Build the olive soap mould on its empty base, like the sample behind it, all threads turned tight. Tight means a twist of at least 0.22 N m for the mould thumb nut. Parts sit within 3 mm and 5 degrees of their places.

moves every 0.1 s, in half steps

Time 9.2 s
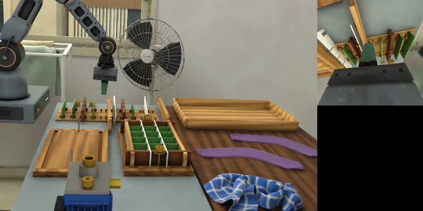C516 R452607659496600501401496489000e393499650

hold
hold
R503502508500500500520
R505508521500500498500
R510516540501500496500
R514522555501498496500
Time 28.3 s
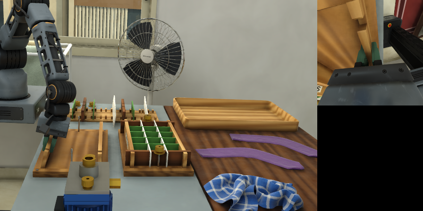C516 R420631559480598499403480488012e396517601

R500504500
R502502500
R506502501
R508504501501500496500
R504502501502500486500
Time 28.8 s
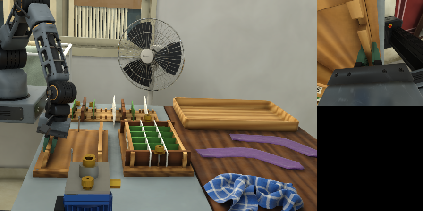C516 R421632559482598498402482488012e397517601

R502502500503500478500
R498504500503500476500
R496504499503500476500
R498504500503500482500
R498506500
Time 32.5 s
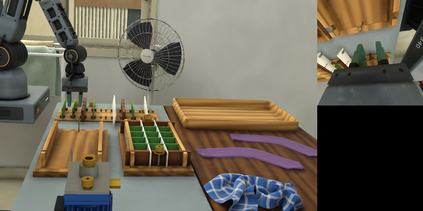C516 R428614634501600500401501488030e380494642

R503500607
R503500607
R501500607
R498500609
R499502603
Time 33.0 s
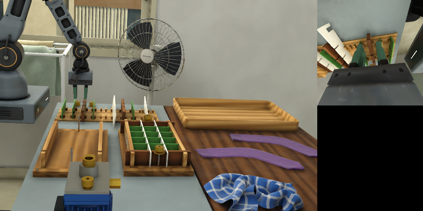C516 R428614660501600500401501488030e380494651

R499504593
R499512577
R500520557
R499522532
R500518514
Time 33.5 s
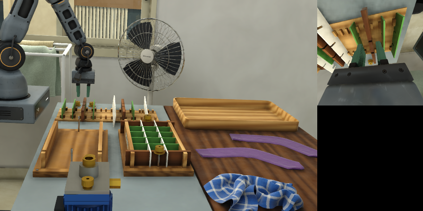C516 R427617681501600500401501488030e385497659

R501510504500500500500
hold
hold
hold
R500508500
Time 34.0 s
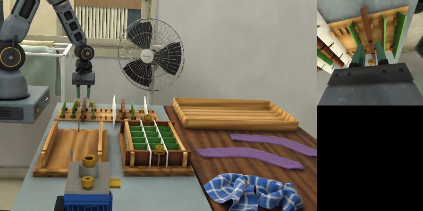C516 R427619681501600500401501488030e386497660

R500522500
R500542500
R500556500
R502558500
R502552500500500500470
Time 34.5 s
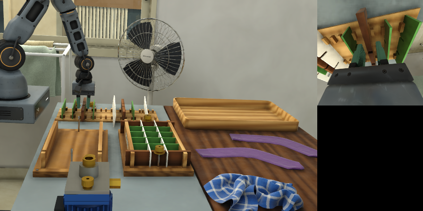C516 R427631681500600500401500488030e396503665

R500538500
R500522500
R500510500
hold
hold
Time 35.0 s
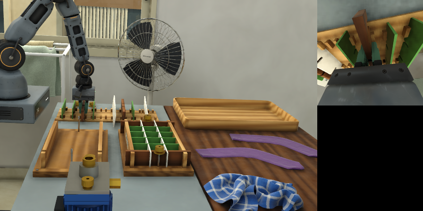C516 R427636681500600500401501488012e400506667

hold
hold
R500490498
R500474498
R500450500
R500430500
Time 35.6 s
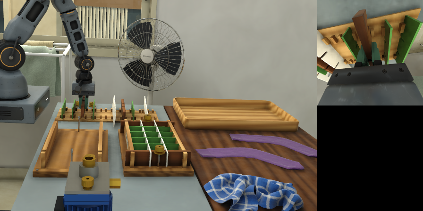C516 R427628681501600500401501488012e396503665

R501412494500498502500
R503408482500494502500
R506426458500488500500
R510448433500478500500
R515474411500472502500
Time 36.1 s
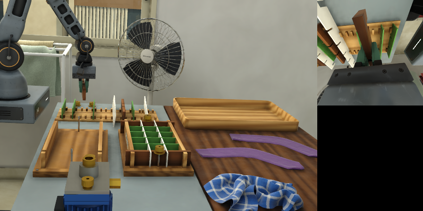C516 R429609670500600501403501476012e379494653

R519492398500466502500
R519502394500464500500
R520502392498464500500
R518502391498464500500
R520502392498464500500
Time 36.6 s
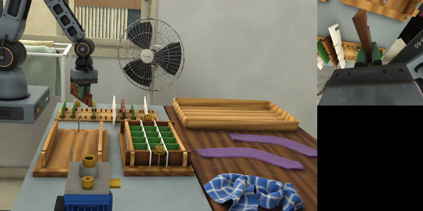C516 R434609642500600501416500446012e379494645

R520500392500464500500
R520502390500464500500
R520502392498464500500
R518502391498464500500
R518502389498464500500
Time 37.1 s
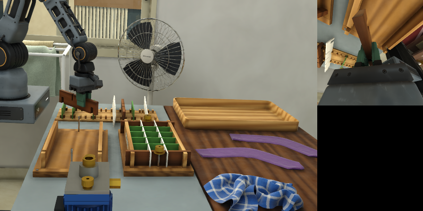C516 R438609616500600501436500423012e385496636

R520502390500464500500
R520502392500464500500
R520502392498464500500
R520502392498464500500
R519502394500464500500
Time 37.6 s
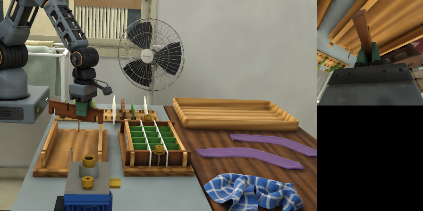C516 R444609587500600500465500406012e392502623

R518502391500464500500
R518502391498464498500
R520502392498464498500
R519502394498466500500
R516510405500470500500
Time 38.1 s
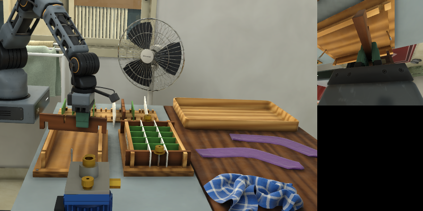C516 R449609555500600500500500400012e398513608

R513520423500474500500
R509536449498482500500
R506546473498492500500
R503540490
R500526498
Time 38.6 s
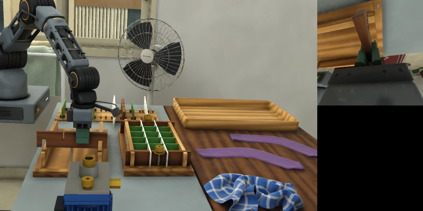C516 R451618546500600500511500401012e402523599

R500512500
R500504502500498500500
hold
R500498500500500500500
R500498500
R500502500
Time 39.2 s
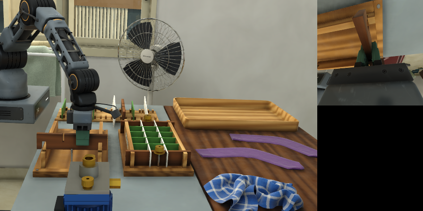C516 R451619546501600500512500401012e402523599

R498504502
R498506502
R500508500
R500510500
R500510500
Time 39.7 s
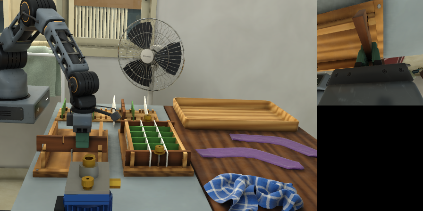C516 R450621546500600500512500401012e403524598

R500510500
R500512500
R500510500
R500510500
R500510500
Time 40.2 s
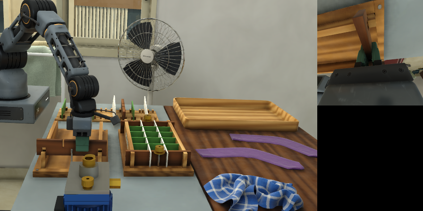C516 R450624546501600500512500401012e403526598

R500510500
R500508500
R500510500
R500510500
R500510500
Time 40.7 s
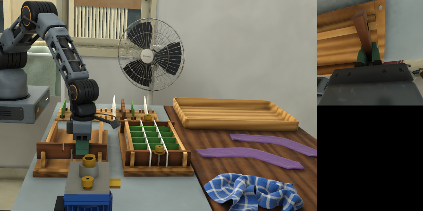C516 R450627546500600500512500401012e404527597

R500510500
R500510500
R500510500
R500510500
R500510500
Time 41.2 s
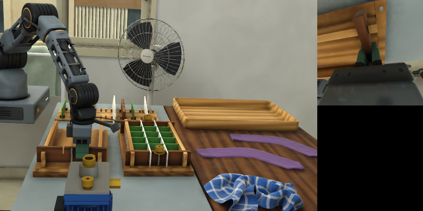C516 R450630546500600500512500401012e405529596

R500508500
R500508500
R500510500
R500510500
R500510502500500500518
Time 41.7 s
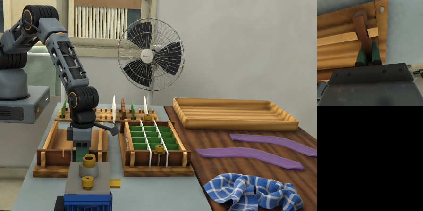C516 R450633546501600500512500401012e405530596

hold
R500500500
R500500500
hold
hold
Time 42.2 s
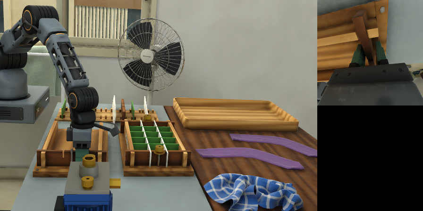C516 R450633546501600500512500401030e406531595

hold
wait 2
R500488500
R500472500
R500450502
R499432504500502500500
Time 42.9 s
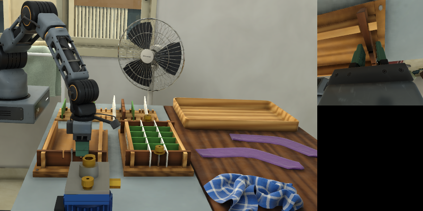C516 R450625546501600500512500401030e404527597

R501428520500506500500
R506436541500512500500
R512460570500522500500
R515484591500530500500
R515496605500534500500
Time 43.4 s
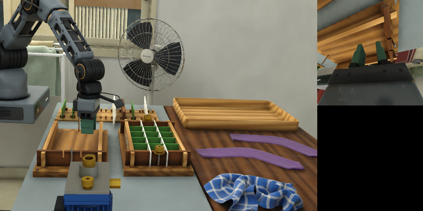C516 R453614560501600499496499400030e401515608

R517500608500534500500
R517500609502536500500
R516500611502536500500
R517500609500536500500
R517500609500536500500
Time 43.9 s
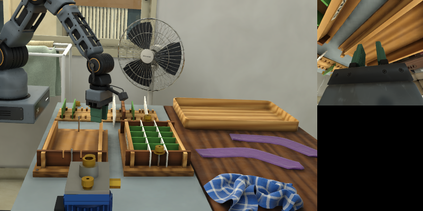C516 R457614593501600499460499408030e401508622

R517500609502536500500
R517500609502534500500
R517500608502534500500
R519500610500536500500
R517502609500536500500
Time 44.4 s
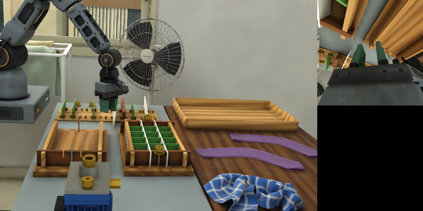C516 R462614623500600499432500426030e402505635

R517500609502534500500
R519500608502534500500
R519500610500536498500
R519500610500536498500
R519500610502536500500
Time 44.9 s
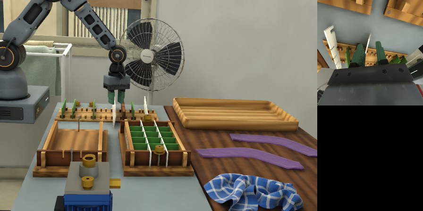C516 R466614653501600500412500452030e404505648

R517500608502536500500
R517500608500536500500
R517500606500534498500
R516504599502532498500
R513512579502526500500
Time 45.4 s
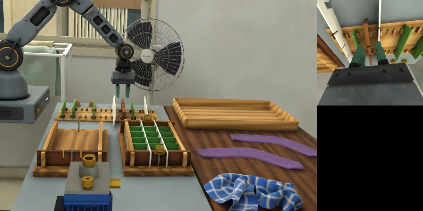C516 R470615680501600500402501482030e408509660

R510520558500518500500
R507522533500510500500
R504520515
R502510502502502498500
R500504498
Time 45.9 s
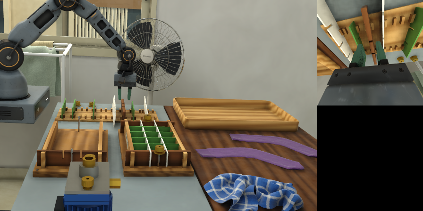C516 R471619687501600500401501488030e411513665

R500500498500500500500
hold
R500500500
hold
R500508500
R500522500
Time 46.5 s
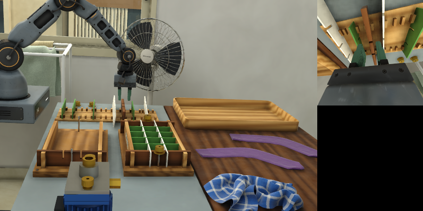C516 R471620687501600500401501488030e411514665

R500542500
R498556500
R498558500
R500550500500500500470
R500536500
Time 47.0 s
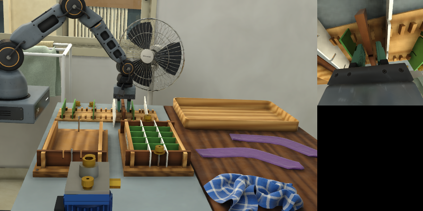C516 R471633687500600500401500488030e417520667

R500522500
R500510500
hold
hold
hold
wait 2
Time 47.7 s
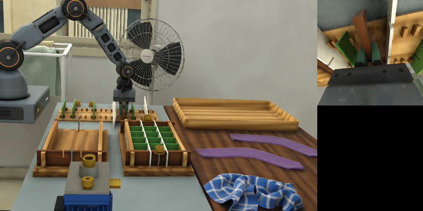C516 R471636687500600500401500489012e418522667

R500488500
R500474500
R500452498
R500430498
R497414495500496500500
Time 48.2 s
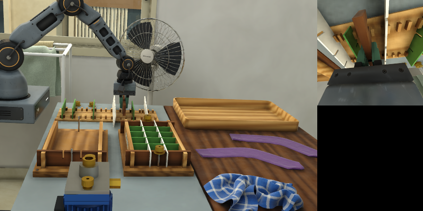C516 R471629686501600500401501488012e414517666

R494408489500492500500
R488426472500482502500
R482450459500472502500
R479474452500468500500
R477488448500464500500
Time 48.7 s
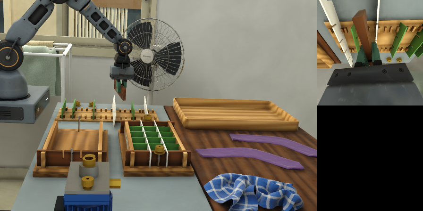C516 R467609678501600500405501470012e404506659

R475498446500462502500
R475500446500464502500
R475500446500464500500
R475500446500462500500
R475500446500462500500
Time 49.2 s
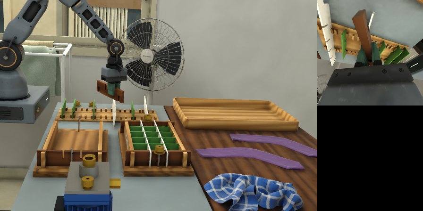C516 R461609665500600500419501441012e399502653

R475500446500464500500
R475498446500464500500
R475498446500464500500
R475500446498462500500
R475500446498462500500
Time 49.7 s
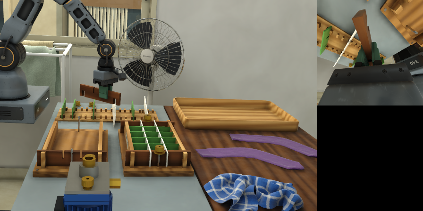C516 R454609649501600500447501415012e393499647

R475500448500464502500
R475500446500464502500
R475500446500462500500
R475500446500462500500
R475498446500462500500
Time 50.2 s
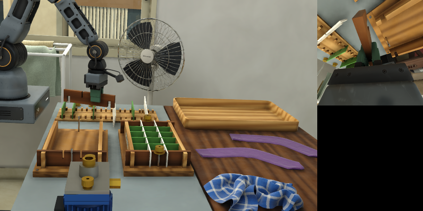C516 R448609636501600500477501403012e389497642

R475500448500464500500
R477508450498466500500
R480518457498470500500
R486532468500478500500
R493542481500486500500
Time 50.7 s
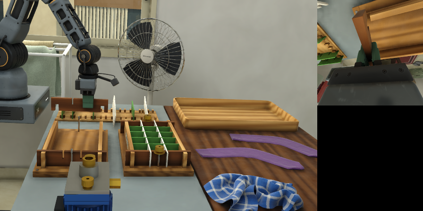C516 R442613622501600500509500400012e389498637

R497538492
R498524500
R500510502
R500502500
hold
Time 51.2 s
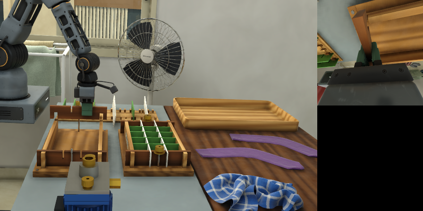C516 R441619621501600500512500401012e394500635

R500500500
hold
R500502500500500502500
R500504500
R500506500
R500508500
